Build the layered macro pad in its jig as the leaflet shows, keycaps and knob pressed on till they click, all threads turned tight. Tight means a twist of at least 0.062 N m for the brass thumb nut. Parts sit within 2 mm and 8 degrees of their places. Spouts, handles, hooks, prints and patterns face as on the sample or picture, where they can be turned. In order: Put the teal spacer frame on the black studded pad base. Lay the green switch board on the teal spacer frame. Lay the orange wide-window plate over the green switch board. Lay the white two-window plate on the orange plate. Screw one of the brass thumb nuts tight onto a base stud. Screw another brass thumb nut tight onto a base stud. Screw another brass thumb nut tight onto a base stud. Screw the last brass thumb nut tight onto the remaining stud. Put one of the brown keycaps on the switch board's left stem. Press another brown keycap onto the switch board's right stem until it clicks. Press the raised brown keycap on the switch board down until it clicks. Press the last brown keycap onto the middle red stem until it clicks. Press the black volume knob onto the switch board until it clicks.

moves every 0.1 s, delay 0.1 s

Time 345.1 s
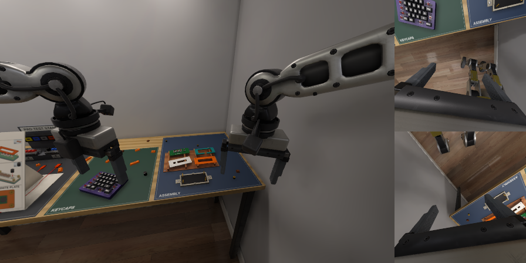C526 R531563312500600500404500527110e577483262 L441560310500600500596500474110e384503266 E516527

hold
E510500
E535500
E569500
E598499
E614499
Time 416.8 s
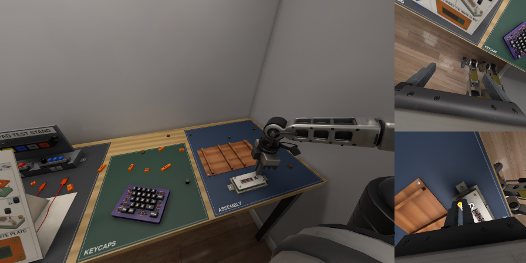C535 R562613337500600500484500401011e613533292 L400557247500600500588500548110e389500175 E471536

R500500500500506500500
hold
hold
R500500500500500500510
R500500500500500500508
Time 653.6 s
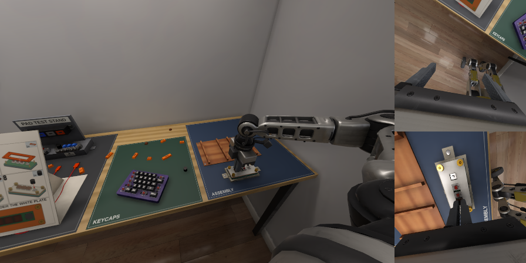C534 R541611340500600501523501403004e603541307 L400557247500600500588500548110e389500177 E471536

R501522500
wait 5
R500522500
R500522499
R500522498
R501522498
R502522498
R502522499
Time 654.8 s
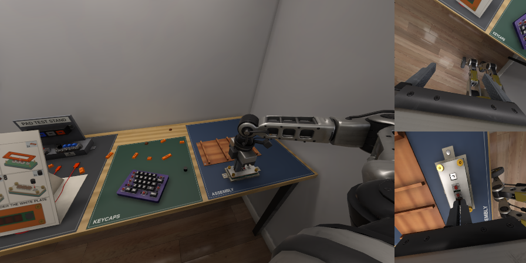C534 R541611340500600502523502403004e603541307 L400557247500600500588500548110e389500177 E471536

R502522500
R501522500
R501522499
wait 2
R502522498498500500500
R502522497
R502522497497499500500
hold
R502522497497500499500
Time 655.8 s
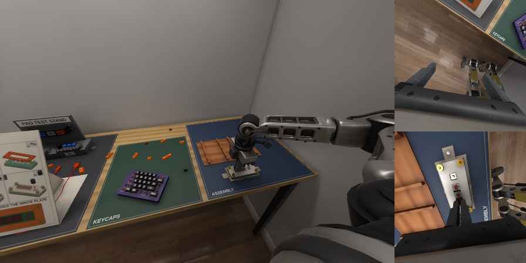C534 R541611340499600501524501403005e603541307 L400557247500600500588500548110e389500177 E471536

R502522497497502499500
R502522497497500500500
R502522497496498500500
R502522497497500499500
R502522497498502498500
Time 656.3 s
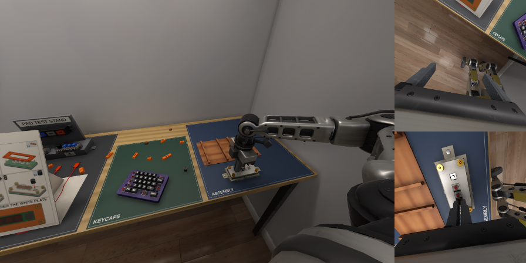C534 R541611340500600500523500403005e603541307 L400557247500600500588500548110e389500177 E471536

R502522497498501499500
R502522497498499500500
hold
hold
R502515497
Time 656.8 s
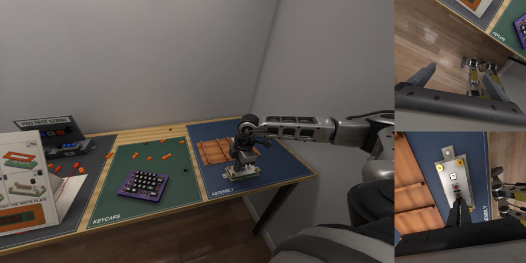C534 R541611340500600501523501403005e603541307 L400557247500600500588500548110e389500177 E471536

R502507498498500500500
R501495498
R499483501500501499500
R489476511501504496500
R479477522502508492525e472508527
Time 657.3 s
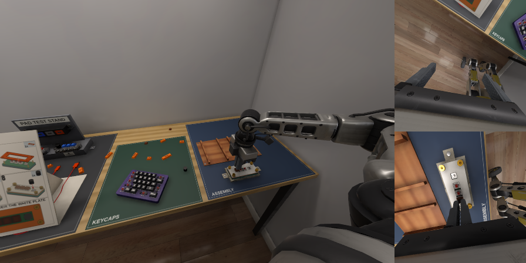C535 R539604341502600500520500402004e601541308 L400556247500600500588500548110e389500176 E471536

R472482530502512489500e458509536
R470485531501513488500
R476490524501511491500
R485494515501507494500
R494498507
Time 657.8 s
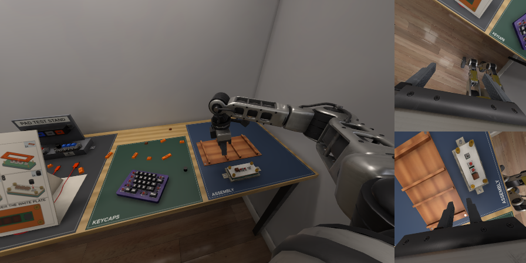C535 R526597354519598500501500400029e581545323 L400556247500600500588500548110e389500176 E471536

hold
hold
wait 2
B501500501
B506500509
B515500524
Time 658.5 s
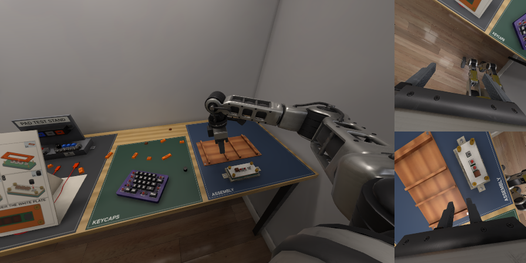C535 R526597355520598500500500400029e579545324 L400556247500600500588500548110e389500175 E471536

R498501501 B526501541
B535502554
L499501500 B540502563
R499500500 L499501499 B542502567
B541503566
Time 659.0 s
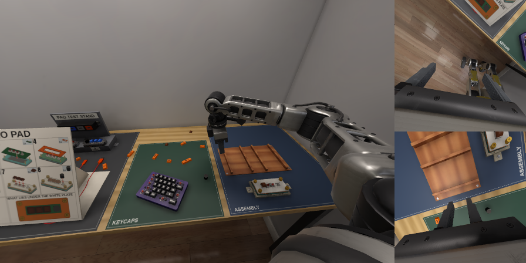C535 R525597354520598500501500400029e576545327 L400556247500600500588500548110e389500174 E471536

B538503559
B531502548
B521500533
R502500499 B509500516
R503500499 L502499500
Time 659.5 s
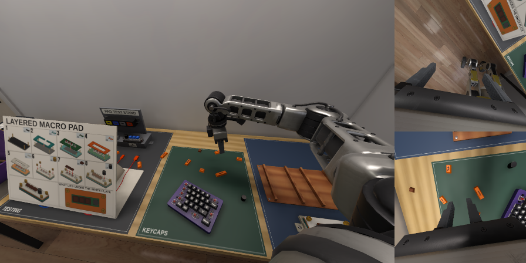C535 R526597354520598500500500400029e579545323 L400557247500600500588500548110e389500175 E471536

hold
hold
hold
hold
hold
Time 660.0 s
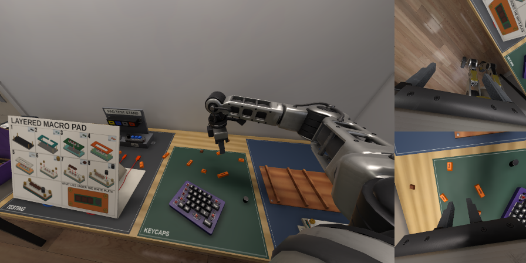C535 R526597354520598500501500400029e580545323 L400556247500600500588500548110e389500176 E471536

R492505510500504496500
R483510521500508493500
R476513526499511491500
R474514528499513489500
R472514527499512489500
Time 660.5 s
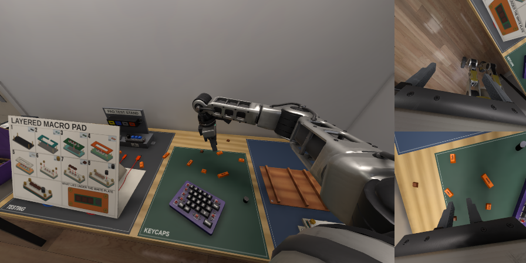C535 R517602365532595494485499401029e560548329 L400556247500600500588500548110e389500176 E471536

R474512523499511491500
R478509518499509492500
R486505511500505495500
hold
hold
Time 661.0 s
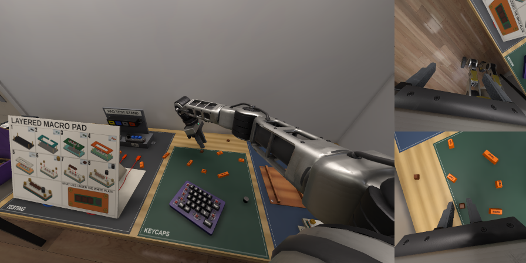C535 R507606372542590488472500404029e536548329 L400556247500600500588500548110e389500176 E471536

hold
R500500500500500500500
hold
hold
R499508500500503500494
R498516501500505500500
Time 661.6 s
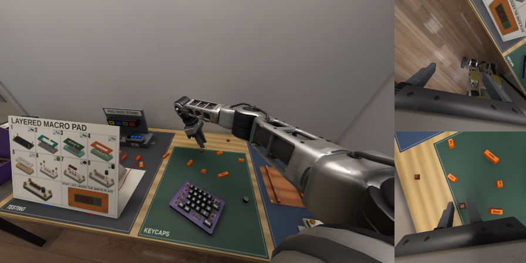C535 R507607373542590487470500404024e535549329 L400556247500600500588500548110e389500176 E471536

R498519501500504500500
R499517500500503500500
R500514500
R500511500
R500507500
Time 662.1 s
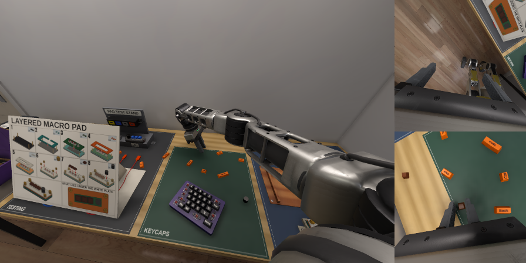C535 R507616373541590485466500406023e530552327 L400556247500600500588500548110e389500176 E471536

hold
hold
R500499500500500500486
hold
hold
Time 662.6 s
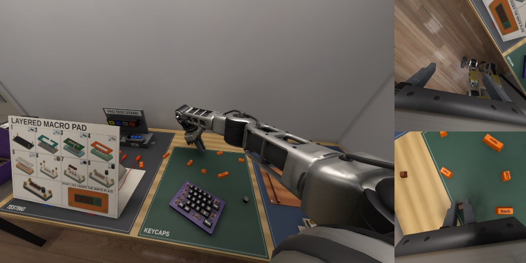C535 R507616373541590485466500406012e530552327 L400556247500600500588500548110e389500176 E471536

hold
R500501500
R500498500500500500497
R500495500
R501494500
R500494500
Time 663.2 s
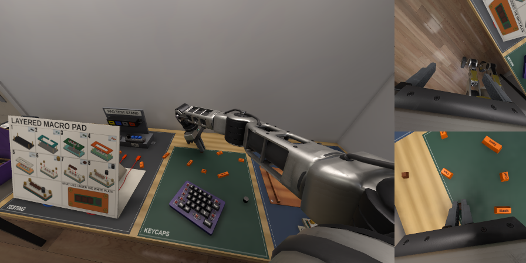C535 R507614373541590485466500406008e531551327 L400556247500600500588500548110e389500175 E471536

R500497500
hold
R500500500500500500522
hold
hold
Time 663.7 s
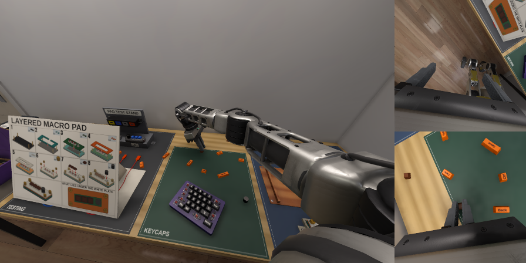C535 R507614373541590485466500406030e531551328 L400556247500600500588500548110e389500176 E471536

hold
hold
R500497500
R500492500
R500489500
R500489500
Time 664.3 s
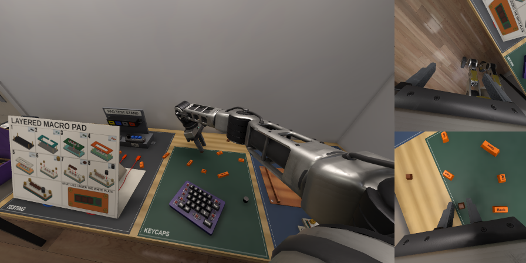C535 R507611373541590485466500406030e532550328 L400556247500600500588500548110e389500176 E471536

R500493500
R500497500
hold
hold
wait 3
R500507501500499500494
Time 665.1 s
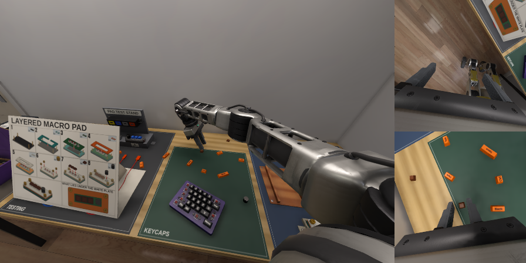C535 R507609373541590485466500406030e533549328 L400556247500600500588500548110e389500176 E471536

R500513501
R501514500
R500512500500499500500
R500510500
R500509500
